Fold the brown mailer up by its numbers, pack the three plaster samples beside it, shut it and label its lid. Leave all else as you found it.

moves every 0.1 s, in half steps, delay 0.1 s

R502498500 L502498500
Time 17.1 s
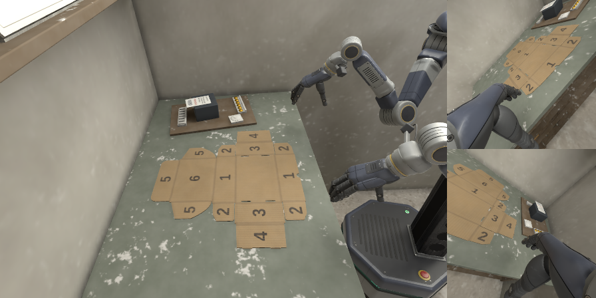C540 R572643484500600500404500528096t515488623i521606624m504606625r487607622l472604602e647647459 L578649370500600500596500472096t515512623i521394624m504394625r487393622l472396602e652653344

R503494503 L502492500
R503480503e500482500 L503478503e498482500
R502464502e500466500 L503466503e502466502
R502460500e502460500 L504460501e503460503
R504470501e502468500 L504468501e502468502
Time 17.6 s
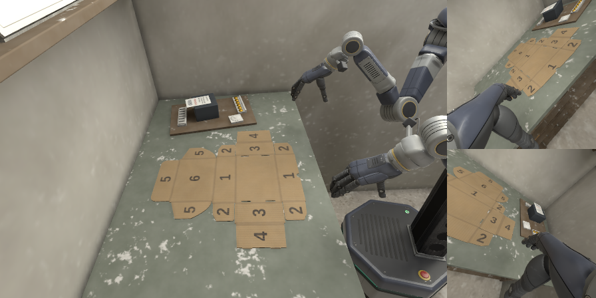C540 R572638484500600500404500528096t515488623i521606624m504606625r487607622l472604602e647643459 L578644370500600500596500472096t515512623i521394624m504394625r487393622l472396602e652649344

R504484501 L502482500e500484502
Le500496500
hold
hold
hold
L503498503 B501502503
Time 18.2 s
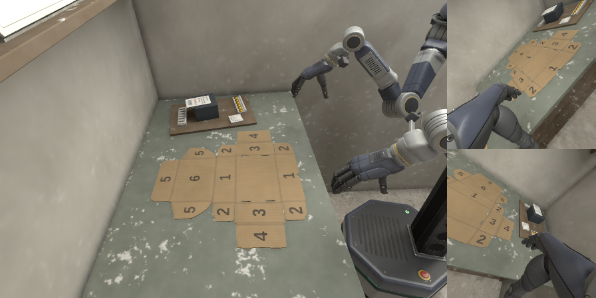C540 R572635484500600500404500528096t515488623i521606624m504606625r487607622l472604602e647639459 L577641370500600500596500472096t515512623i521394624m504394625r487393622l472396602e652645344

B507511515
B516524532
B523536548
B527543558
B528545560
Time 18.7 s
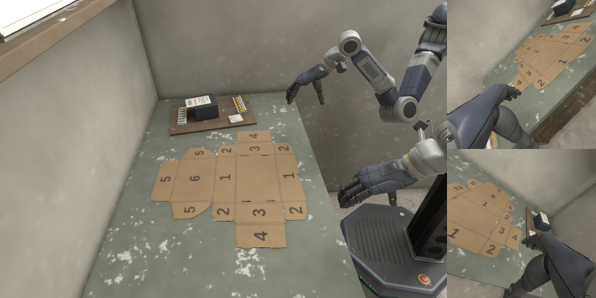C540 R562635467500600499402500519096t515488623i521606624m504606625r487607622l472604602e638639448 L577640354500600500598500481096t515512623i521394624m504394625r487393622l472396602e653645333

R504496500 B526541555
B520532543
B512518526
hold
hold
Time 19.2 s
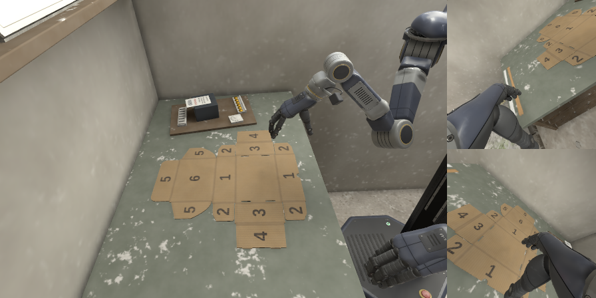C540 R543635424500600501400500501096t515488623i521606624m504606625r487607622l472604602e622639421 L578642315500600501600500499096t515512623i521394624m504394625r487393622l472396602e657645311

hold
hold
hold
hold
hold
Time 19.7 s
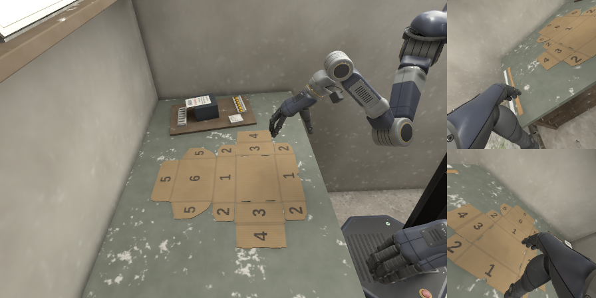C540 R544635426500600500400500501096t515488623i521606624m504606625r487607622l472604602e622639421 L578641317500600500600500499096t515512623i521394624m504394625r487393622l472396602e657645312

hold
hold
hold
E495501
E474504
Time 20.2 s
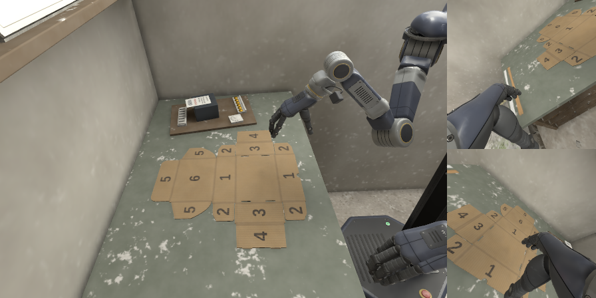C540 R544635425500600500400500501096t515488623i521606624m504606625r487607622l472604602e622639421 L578641317500600500600500499096t515512623i521394624m504394625r487393622l472396602e657645311

E446507
E423510
E421511
E441508
hold
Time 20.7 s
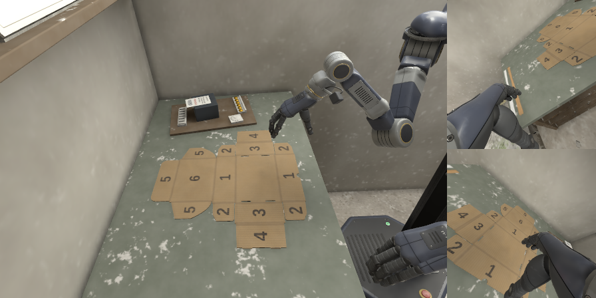C540 R544635425500600500400500501096t515488623i521606624m504606625r487607622l472604602e622639421 L578641317500600500600500499096t515512623i521394624m504394625r487393622l472396602e657645311

hold
hold
hold
hold
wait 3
Li501500500r500513502l500503502
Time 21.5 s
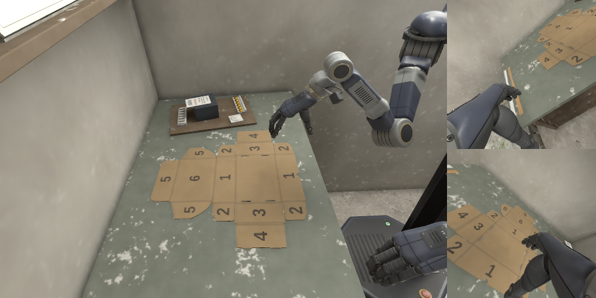C540 R544635425500600500400500501096t515488623i521606624m504606625r487607622l472604602e622639421 L578641317500600500600500499096t515512623i521394624m504394625r487393622l472396602e657645311

Li502500500m501500500r500540494l502524507
Li502500500m502500500r502561468l506556494
Lr503549450l507560465
Lr502522455l504536454
Ll501507468
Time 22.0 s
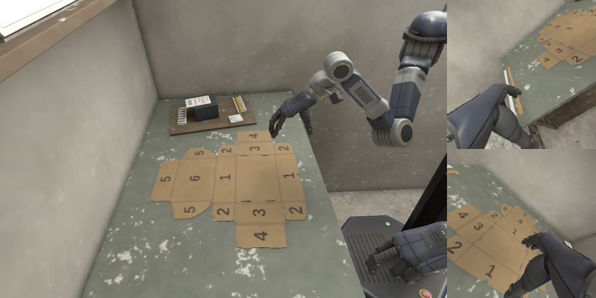C540 R544635425500600500400500501096t515488623i521606624m504606625r487607622l472604602e622639421 L578641317500600500600500499096t515512623i523394624m506394625r490459581l479460583e657645311

Ll500499487
Lr500500498
Lr500500498l501500498
Ri501500500r500487501l500497502 Ll501500498
Ri502500500m501500500r500460494l502476507
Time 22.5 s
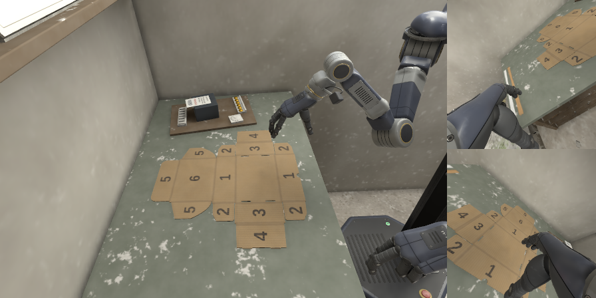C540 R544635425500600500400500501096t515488623i521606624m504606625r487606622l472604602e622639421 L578641317500600500600500499096t515512623i523394624m506394625r490460567l479461561e657645311

Ri502500500m502500500r502440468l506444494 Ll500500499
Rm502500500r503451451l507440465
Rr503478455l504464454
Rl501493468
Rr500500492l500501487
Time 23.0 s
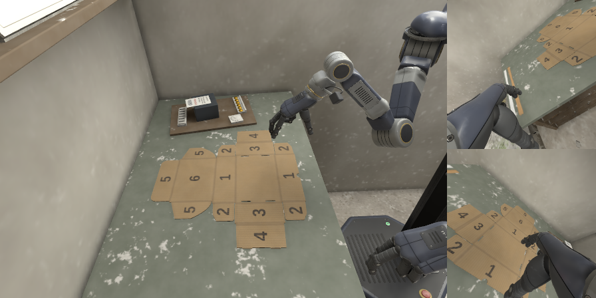C540 R544635425500600500400500501096t515488623i523606624m506606625r490540571l478537568e622639421 L578641317500600500600500499096t515512623i523394624m506394625r490460566l479461560e657645311

Rr500500497l501500495
R500498502l501500498
R496494502500500504500l500500499
R488486503499502508500l500501499
R479478504499502510500e483500512
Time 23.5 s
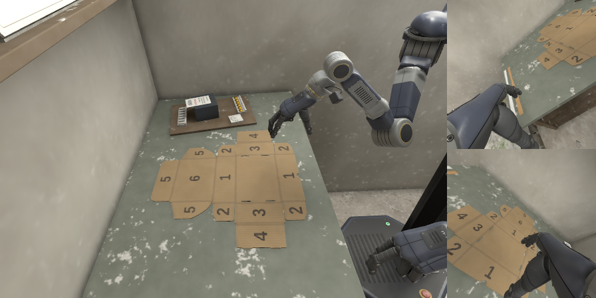C540 R543634425498600500400498501096t515488623i523606624m506606625r490540566l479539560e622639421 L578641317500600500600500499096t515512623i523394624m506394625r490460566l479461560e657645311

R471470505499504514500e474500517
R463464506498504518500e474500519
R457456508498504522500e469498523
R451448507499504524500e465498530
R447446508499504526500e460498536
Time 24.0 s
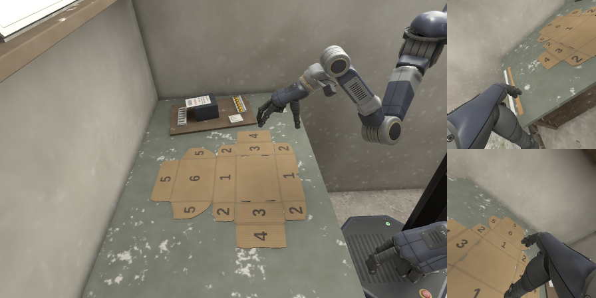C540 R532625426483598499402483505096t515488623i523606624m506606625r490540566l479539560e616638426 L578641317500600500600500499096t515512623i523394624m506394625r490460566l479461560e657645311

R445442508497504530500e459498542
R443442510499504530500e459498548
R441442510499502530500e456498554
R440444512499502532500e457498562
R442450512501500530500e459496568
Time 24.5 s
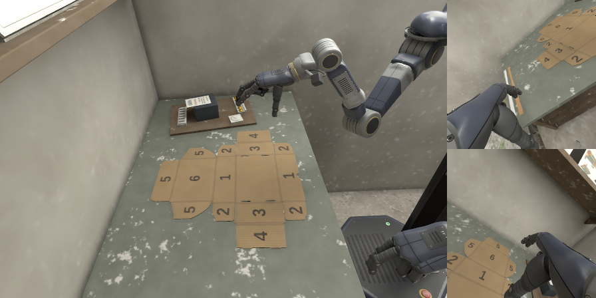C540 R514609428457590500410457508096t515488623i523606624m506606625r490540566l479539560e604637438 L578641317500600500600500499096t515512623i523394624m506394625r490460566l479461560e657645311

R444460514501500528500e462494574
R444472518499500524500e465494581
R443486524500498522500e469494587
R445500528502496518500e474494590
R448512531501496514500e480490590
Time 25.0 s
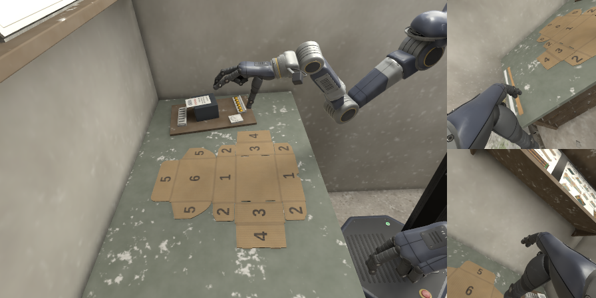C540 R497601433438578501422438507096t515488623i523606624m506606625r490540566l479539560e594635458 L578641317500600500600500499096t515512623i523394624m506394625r490460566l479461560e657645311

R452522531499496512500e486486591
R459530530501496510500e493482588
R467534525501494508500e496478580
R474534517499494506500e496474572
R479536512500492504500e497470564
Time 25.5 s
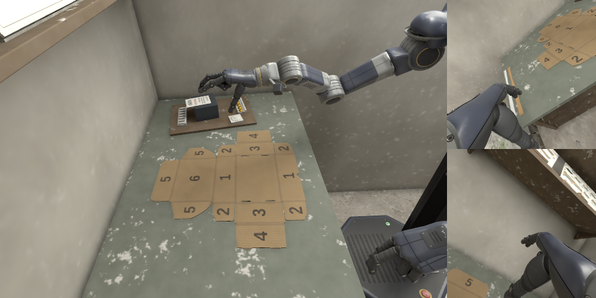C540 R485608439431572499428431504096t515488623i523606624m506606625r490540566l479539560e590631482 L578641317500600500600500499096t515512623i523394624m506394625r490460566l479461560e657645311

R483538510502492502500e498464558
R489542511502492500500e499462552
R492546517502492498500e501464548
R493552525503494494500e501462544
R494556536503496492500e504460543
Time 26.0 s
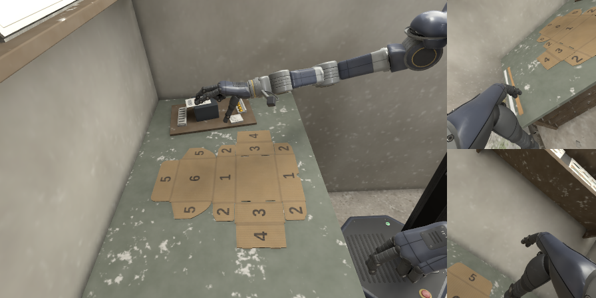C540 R480620443431572496428431498096t515488623i523606624m506606625r490540566l479539560e590622498 L578641317500600500600500499096t515512623i523394624m506394625r490460566l479461560e657645311

R495558544501498492500e506460541
R497558552501500492500e506466535
R500556556501502492500e507470531
R502552561501504490500e509470529
R504548561501504490500e506472523
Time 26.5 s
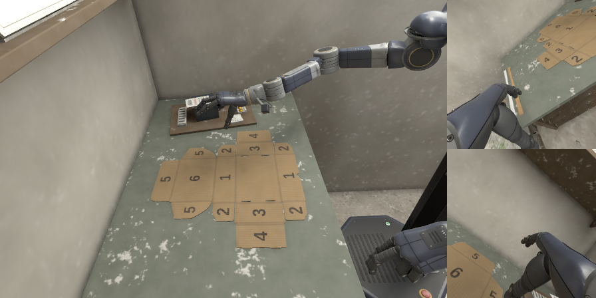C540 R479637456436577497423436497096t515488623i523606624m506606625r490540566l479539560e592613509 L578641317500600500600500499096t515512623i523394624m506394625r490460566l479461560e657645311

R506544559501504492500e510474523
R506538555501504492500e508476519
R507532551501504492500e506480515
R508524543501504494500e507484513
R506520535498504496500e501488506
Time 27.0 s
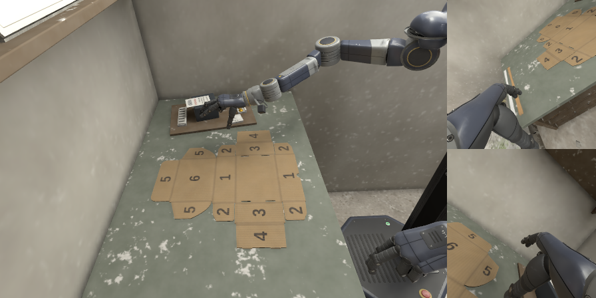C540 R480648471442582500418442499096t515488623i523606624m506606625r490540566l479539560e595606515 L578641317500600500600500499096t515512623i523394624m506394625r490460566l479461560e657645311

R506512523500502496500
R504506515500502498500
hold
hold
hold
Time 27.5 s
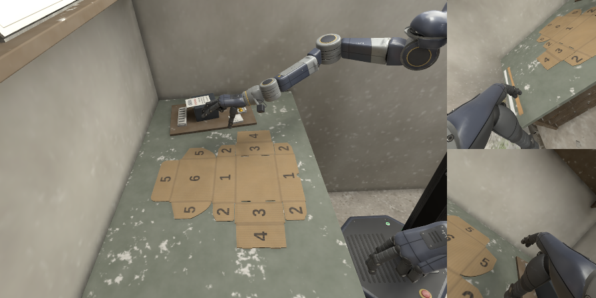C540 R481651475444583500417444501096t515488623i523606624m506606625r490540566l479539560e596605517 L578641317500600500600500499096t515512623i523394624m506394625r490460566l479461560e657645311

hold
hold
R504496500
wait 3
L500500502
L490500503502498500500
L472504503502496502500e487492491
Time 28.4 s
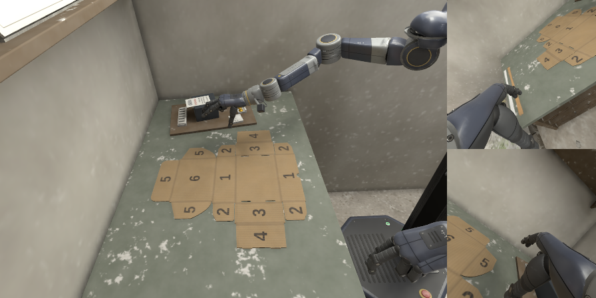C540 R481650475444583500417444501096t515488623i523606624m506606625r490540566l479539560e596605517 L578641317500600500600500499096t515512623i523394624m506394625r490460566l479461560e657645311

L449508505504492504500e479484486
L428512511506488505500e468478483
L408518516505486507500e456472481
L389526522503484508500e446468482
L376532529503484512500e435462485
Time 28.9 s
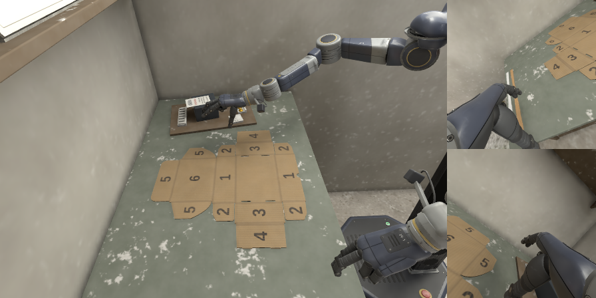C540 R481650475444583501417444501096t515488623i523606624m506606625r490540566l479539560e596605517 L559645320496600505600503509096t515512623i523394624m506394625r490460566l479461560e650641308

L367536538500484516500e429458486
L360538546498486520500e418452491
L360536554495490524500e411448501
L363530560495496530500e408446510
L368522569492504533500e410444519
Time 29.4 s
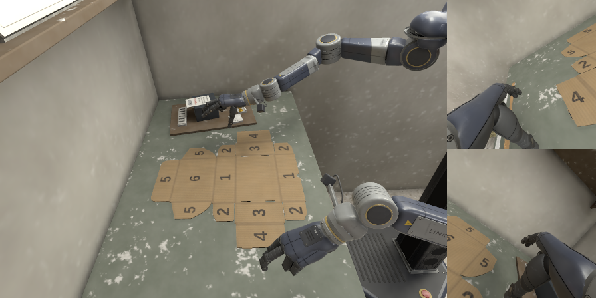C540 R481650475444583501417444501096t515488623i523606624m506606625r490540566l479539560e596605517 L521655331480598503596519520096t515512623i523394624m506394625r490460566l479461560e630628305

L379514578492512535500e408442529
L392504585494520534500e412442537
L406494591497526532500e417444546
L420486592497530528500e424448552
L436480590498532522500e436452554
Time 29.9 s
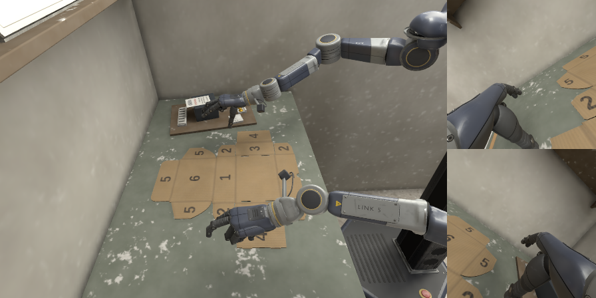C540 R481650475444583500417444501096t515488623i523606624m506606625r490540566l479539560e596605517 L491657350456590503590544506096t515512623i523394624m506394625r490460566l479461560e606612312

L453478584498532516500e448458551
L466478575497530512500e455466549
L477478562497526508500e465470543
L485482549497520506500e474474537
L493488531498514504500e481488526
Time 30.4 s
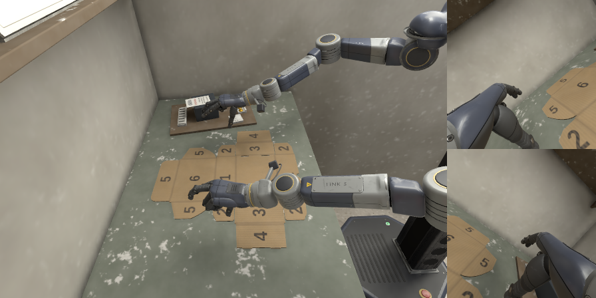C540 R481650475444583500417444501096t515488623i523606624m506606625r490540566l479539560e596605517 L478652372447583514581555480096t515512623i523394624m506394625r490460566l479461560e593600325

L498494516
L502496504
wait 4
L504498500
hold
hold
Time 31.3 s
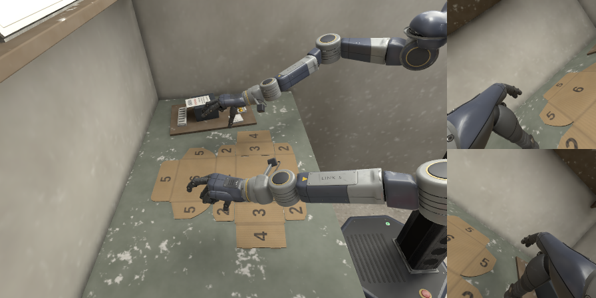C540 R481650475444583500417444501096t515488623i523606624m506606625r490540566l479539560e596605517 L477651377447583517579556475096t515512623i523394624m506394625r490460566l479461560e591598328

R504522500 L504520498
R504546500 L504544498
R502558500 L502556500
R502554500e498538484 L502552500
R504532500e499520490 L504532500
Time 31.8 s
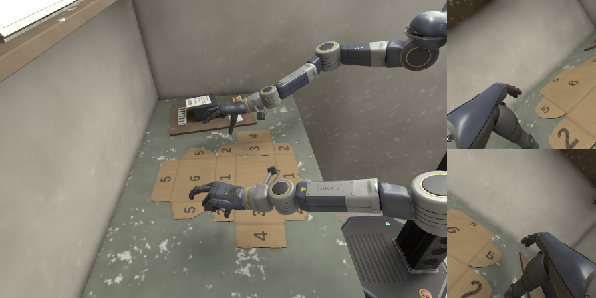C540 R481660475444583500417444501096t515488623i523606624m506606625r490540566l479539560e596612516 L477660376447583517579556475096t515512623i523394624m506394625r490460566l479461560e592607328

R504508500502500500500e499508494
hold
hold
L502498498
hold
hold
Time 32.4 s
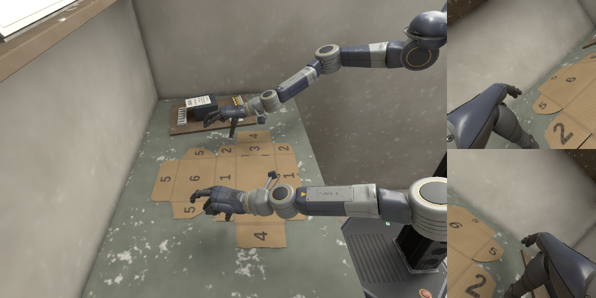C540 R481663475444583501417444501096t515488623i523606624m506606625r490540566l479539560e597614515 L477663376446583517579556475096t515512623i523394624m506394625r490460566l479461560e592611329

R500496500
L502498500
R502498498
L502498500
hold
R504506500 L504506500
R506522503 L504520500500502498500
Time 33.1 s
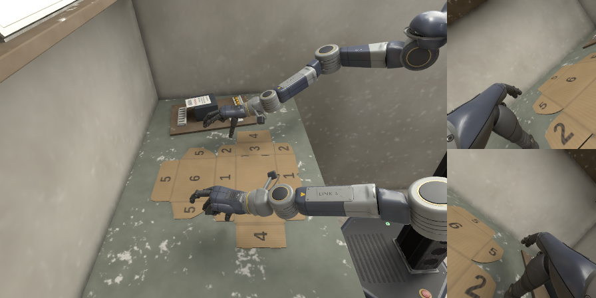C540 R481663475444583501417444501096t515488623i523606624m506606625r490540566l479539560e596614515 L477663376446583517579556475096t515512623i523394624m506394625r490460566l479461560e592611329

R504530502 L504528502
R504526502 L504526502
R504520500 L504520500
R504516500 L504516498
R502512500 L504512498
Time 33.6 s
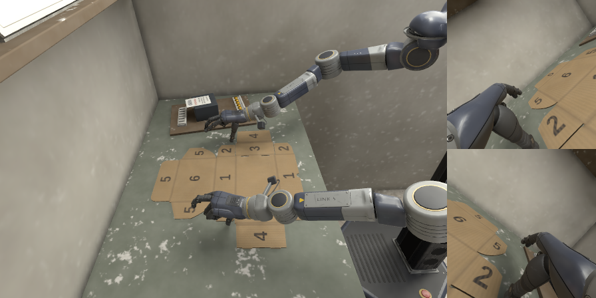C540 R481669476444583501417444501096t515488623i523606624m506606625r490540566l479539560e597620514 L477669377447583517579555474096t515512623i523394624m506394625r490460566l479461560e593616331

R502506500
hold
L500502502
hold
R506504497 L508502505
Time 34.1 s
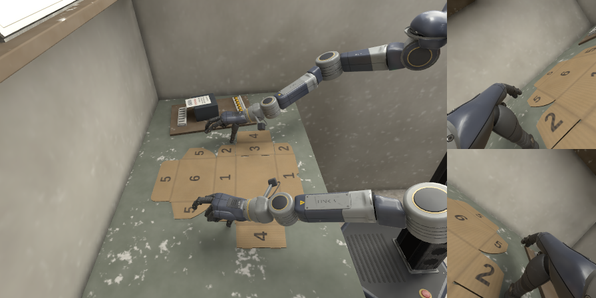C540 R482670475445583501417445501096t515489623i523606624m506606625r490540566l479539560e597621513 L477670376447583517579555474096t515512623i523394624m506394625r490460566l479461560e593618331

R517502492e506504505 L519500508
R531502489t501497499e513506513 L535500510t501502499
R545500491e522510522 L550500503502498502500t502503499
R557500492498498502500t502495498e531514531 L564500499t502504499
R567500493t501495498 L577500496500498500500
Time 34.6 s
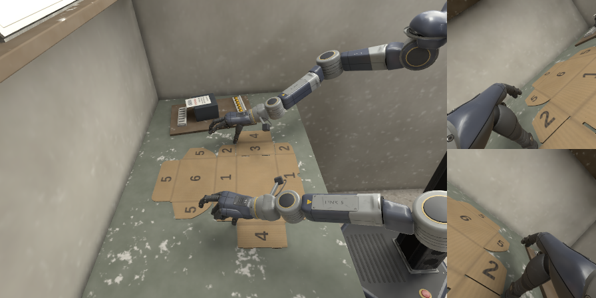C540 R487670474444583501417444501096t515490624i523606624m506606625r490540566l479539560e600621517 L484670378447583517579555475096t514510624i523394624m506394625r490460566l479461560e597620326

R569502495500498500500t501495499 L577500496500496500500t502505499
R565502497500496500500 L571500495
R547502497 L551500497t501505498
R524502499 L524500499
hold
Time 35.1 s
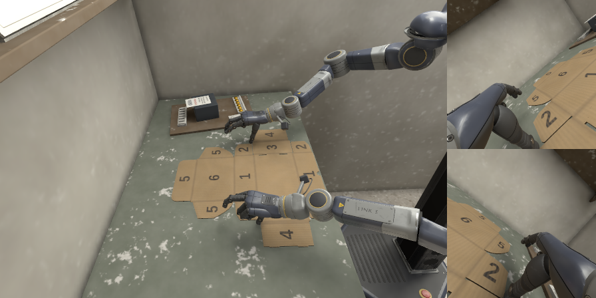C540 R503670473444583499417444499096t515488623i523606624m506606625r490540566l479539560e610625525 L501670377446583516580556477096t516512623i523394624m506394625r490460566l479461560e610627315

Lt502503499
Lt503503500
Rt500497499 L504500502
Lt502502499 B498500500
Lt500502499 B489500500
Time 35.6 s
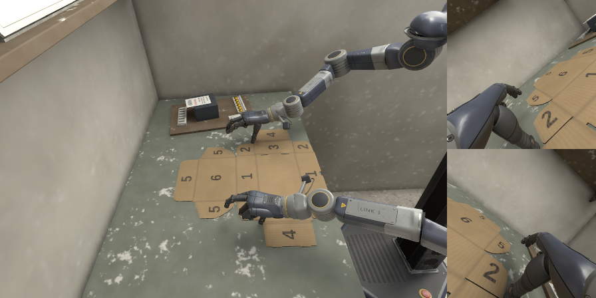C540 R503670473444583499417444499096t516488623i523606624m506606625r490540566l479539560e611625526 L502670376447583516580555477096t517513623i523394624m506394625r490460566l479461560e611626315

B474501499
Rt500494498 B459501498
Rt500490497 Lt501507498 B452501498
Rt500490497 B453500499
Rt500493498 Lt500503499 B463500499
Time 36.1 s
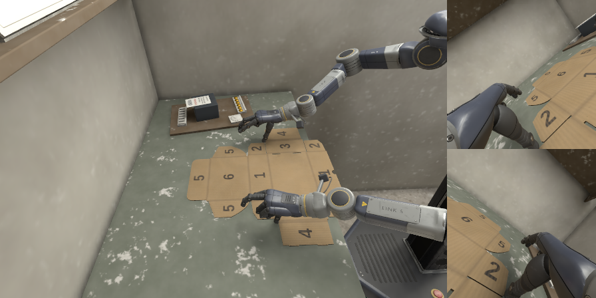C540 R519670473444583499417444499096t515489623i523606624m506606625r490540566l479539560e627625526 L518670377447583516580555476096t516513623i523394624m506394625r490460566l479461560e626626314

Rt500501500 Lt499499500 B479500499
Rt500503501 Lt499497501
Rt500504501
Rt500503501
Rt500504502
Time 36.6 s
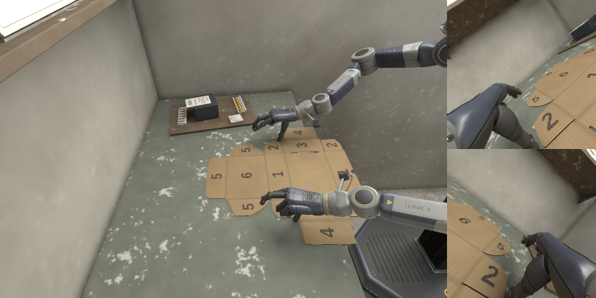C540 R530670473444583499417444500096t515484622i523606624m506606625r490540566l479539560e637625525 L528670377447583517580556476096t515513623i523394624m506394625r490460566l479461560e636627315

Rt500504502
Rt500503501
Lt499499500
hold
hold
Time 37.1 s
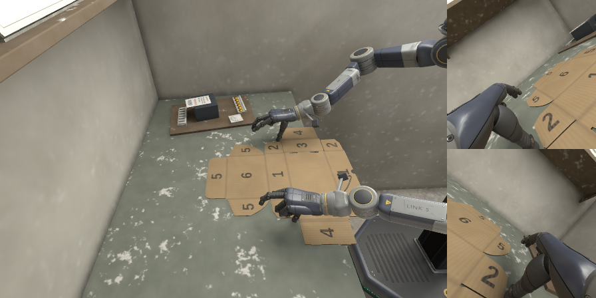C540 R530670473445583499417445500096t515488623i523606624m506606625r490540566l479539560e637624525 L528670377447583516580555476096t515512623i523394624m506394625r490460566l479461560e636626315

R502500500500500500500 L500500500500500500500
hold
hold
Rt501500500
L502498500
hold
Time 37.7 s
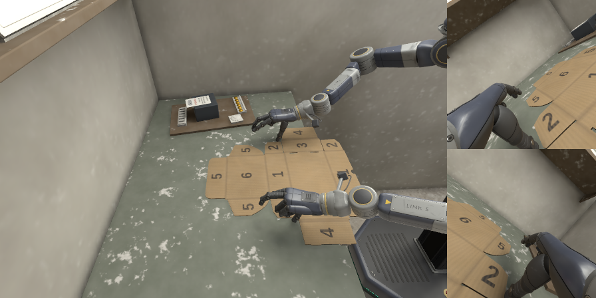C540 R530670473445584499416445500096t515489623i523606624m506606625r490540566l479539560e637624525 L528670377447584516580555476096t515512623i523394624m506394625r490460566l479461560e636626314

hold
Rt501499499 Lt500501500
hold
hold
hold
Rt501501500
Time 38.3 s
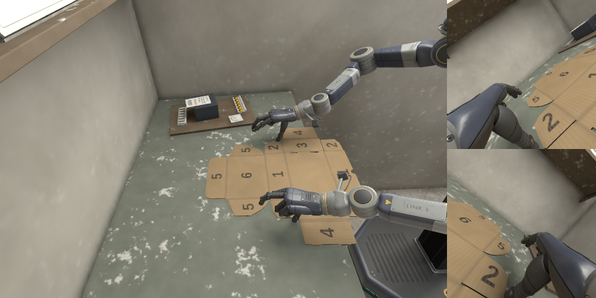C540 R530670473445583499417445499096t515488623i523606624m506606625r490540566l479539560e637624526 L528670377447583516580555476096t515512623i523394624m506394625r490460566l479461560e636626314

Rt501503501
Rt501504501
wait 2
Rt499497500
Rt499496500
Rt499496500
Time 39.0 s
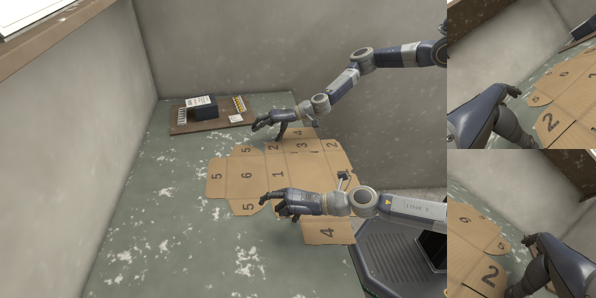C540 R530670473445583499417445500096t516491623i523606624m506606625r490540566l479539560e637624525 L528670377447583516580555476096t515513623i523394624m506394625r490460566l479461560e636626314

R502498500
Rt500497499
R500492504500494502500t500509501i500489501m500492500 L510482505500504500500t500492501i500511501m500508500
R499480510497484506500t500514501i500485501m500488500 L521450514498510500500t500488501i500515501m500512500
R501478512497476510500t500514501i501487500m500488500 L537444528496518498500t500488501i501513500m500512500
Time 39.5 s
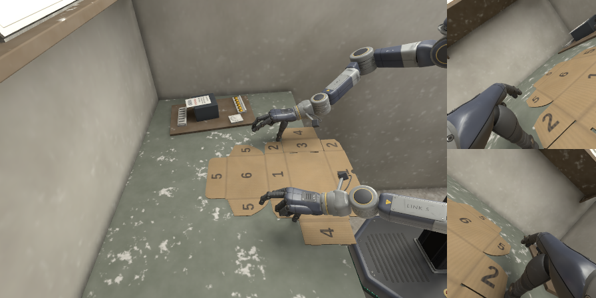C540 R530670473444583498417444498096t515489623i523602625m506604625r490540566l479539560e638624526 L528669378447583517580555475096t515510623i523398625m506396625r490460566l479461560e636625314

R507486509495472512500i501490500m500488500 L556470542496528496500t500494500i501504500m500505500
R510496503495468512500i500495500m500494500 L566494549496534496500t500495500i500502500m500505500
R510500499495466512500t500503498i500497500m500495500 L567502551494536495500t500495500i500503500m500502500
R508502499495468510500t500501500i500497500m500497500 L567502551494536495500t501484500i499508500m500507499r500500498l500499498
R508502499495468510500t501516500i499490500m500489499r500500498l500500498 L567502553494536495500t500495500i500502500m500502500r501500500l501500500
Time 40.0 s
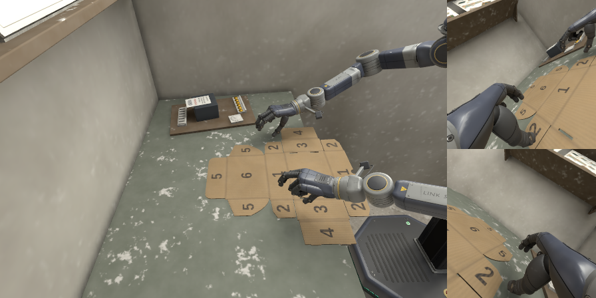C540 R530667474440578482425437481069t515504625i524586625m506589625r490540566l479539560e647630529 L541662388454585525573552456073t515498624i524410625m506408625r490460566l479461560e635609308

R510500499495468512500t500505500i500498500m500498500r499500500l500499500 L567502553495536493500t500503500i500497500r500500501
R510500499495468512500t501517498i499494500m500493499r500500498l500500499 L567502553495536493500l500500501
R508500499495466512500t499495500i500506500m500504501r500500501l500500501 L567502553494536495500
R508500497495466512500m500504500 L567502553496536496500
R508500497495468512500 L567502553496536496500
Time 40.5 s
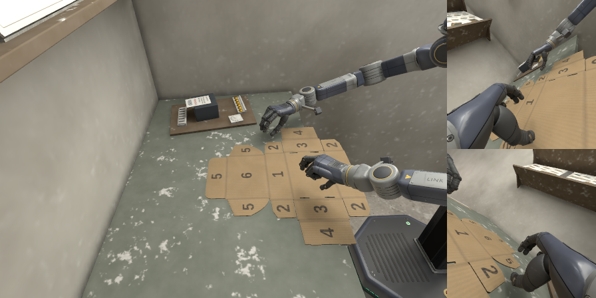C540 R532667473442570458442428461047t516518624i523580626m506581625r490540565l478539559e650639525 L561663404470589534554545429069t515495624i524411625m506411625r490460566l478461560e631596310

R508498497495468512500t500496500 L567502553494536495500
R508498497495466512500 L569502555494536495500
R508500497497466512500 L567502555494536495500
R506498497497476508500 L568508549494534495500
R504496498498488504500 L570518543496530496500
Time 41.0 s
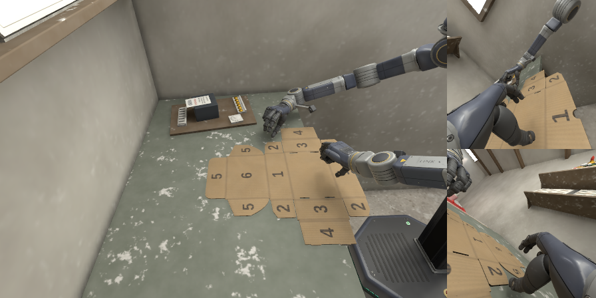C540 R534667472451562439464421450062t515509625i523585625m506586625r490540566l478539560e640638519 L580664419486592537529540413069t515495624i524411625m506411625r490460566l478461560e623587319

L557528530498520496500
L531538513498510498500
L508538501
L502532498
L502528498
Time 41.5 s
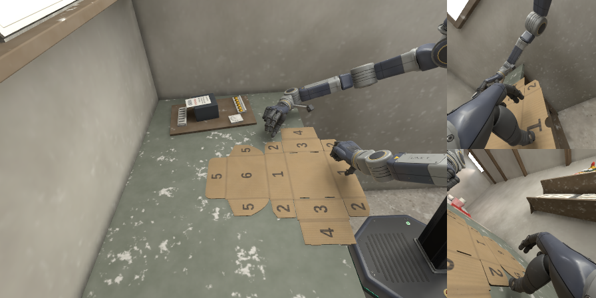C540 R535667472453560435468420449062t515509625i523585625m506586625r490540566l478539560e637637517 L591672426494593536515537408069t515495624i524411625m506411625r490460566l478461560e619591324

L500526498
L500526500
L498524500
L498518500t501501500e502528498
L500508498e502518498
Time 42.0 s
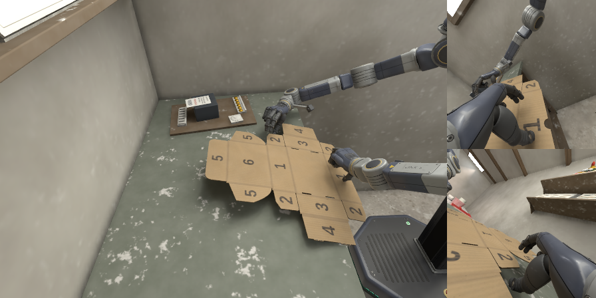C540 R534667472453560435468420449062t515509625i523585625m506586625r490540566l478539560e637637517 L591679426494593536515537408069t514495624i524411625m506411625r490460566l478461560e618597324

R503498488 L502502498t501501500
R503498474
R502498462 Lt500502500
R500498458
R501500468t500503500i500499500m500499500 L502486498
